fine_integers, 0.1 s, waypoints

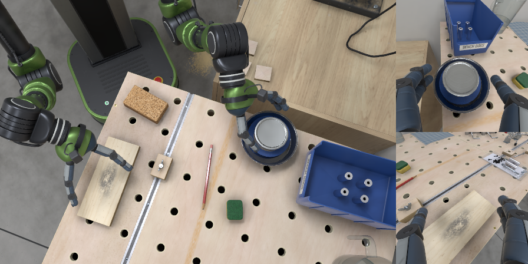R 654 -142 85, 78 5 -63, 13 -99 9, 126, tips 0 -75 146, 12 74 147, -12 74 147. L 703 288 101, 68 41 -61, 52 -85 1, 109, tips 0 64 146, 12 -63 147, -12 -62 147. Camera 842 38 930, -23 10 -97, 42 91 -1
65442,-14182,8515,28037,2506,13452,12610,0,-7488,14558,1151,7366,14673,-1151,7365,14673,70349,28784,10137,-25287,-7218,-12530,10896,0,6361,14584,1152,-6281,14671,-1152,-6208,14704

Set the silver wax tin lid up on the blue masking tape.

65456,-14166,8511,28046,2510,13453,12610,0,-7483,14560,1151,7360,14675,-1151,7360,14675,66672,26619,16962,-25347,-7256,-12345,10960,0,6404,14576,1152,-6332,14659,-1151,-6260,14694
